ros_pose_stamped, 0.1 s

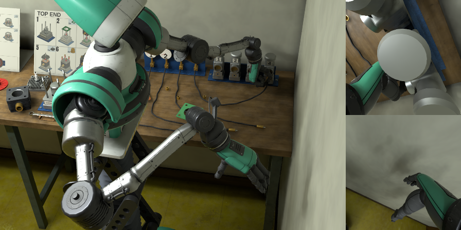R 446 -280 422, 0 0 -100, 100 0 0, 96, tips 15 -12 123, 21 106 124, 4 106 125, -13 107 122, -28 104 102. L 458 653 49, 80 8 -60, 57 22 79, 0, tips 15 -41 106, 19 -56 108, 7 -45 63, -10 -42 56, -22 -42 51. Base. Camera 523 -1169 1382, -21 74 -64, 97 24 -4
right_pose: {position: {x: 0.4456, y: -0.2801, z: 0.4219}, orientation: {x: -0.707, y: -0.707, z: 0.000, w: 0.001}}
right_gripper: {position: 0.0960}
right_thumb: {thumb_x: 0.0149, thumb_y: -0.0120, thumb_z: 0.1231}
right_index: {index_x: 0.0211, index_y: 0.1056, index_z: 0.1242}
right_middle: {middle_x: 0.0039, middle_y: 0.1063, middle_z: 0.1253}
right_ring: {ring_x: -0.0126, ring_y: 0.1067, ring_z: 0.1216}
right_little: {little_x: -0.0282, little_y: 0.1043, little_z: 0.1022}
left_pose: {position: {x: 0.4579, y: 0.6534, z: 0.0485}, orientation: {x: 0.545, y: 0.709, z: 0.307, w: 0.324}}
left_gripper: {position: 0.0000}
left_thumb: {thumb_x: 0.0147, thumb_y: -0.0408, thumb_z: 0.1060}
left_index: {index_x: 0.0185, index_y: -0.0563, index_z: 0.1081}
left_middle: {middle_x: 0.0067, middle_y: -0.0448, middle_z: 0.0631}
left_ring: {ring_x: -0.0099, ring_y: -0.0420, ring_z: 0.0562}
left_little: {little_x: -0.0221, little_y: -0.0416, little_z: 0.0511}
base: {forward: 0.0000, left: 0.0000, turn_left: 0.000}

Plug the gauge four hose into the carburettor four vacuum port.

right_pose: {position: {x: 0.4445, y: -0.2801, z: 0.4222}, orientation: {x: -0.707, y: -0.707, z: 0.000, w: 0.000}}
left_pose: {position: {x: 0.4554, y: 0.6501, z: 0.0502}, orientation: {x: 0.546, y: 0.707, z: 0.308, w: 0.325}}
left_thumb: {thumb_x: 0.0207, thumb_y: -0.0600, thumb_z: 0.0914}
left_index: {index_x: 0.0237, index_y: -0.0352, index_z: 0.0927}
left_middle: {middle_x: 0.0067, middle_y: -0.0448, middle_z: 0.0630}
left_ring: {ring_x: -0.0100, ring_y: -0.0421, ring_z: 0.0562}
left_little: {little_x: -0.0217, little_y: -0.0416, little_z: 0.0510}
base: {forward: 0.0001, left: 0.0004, turn_left: 0.000}
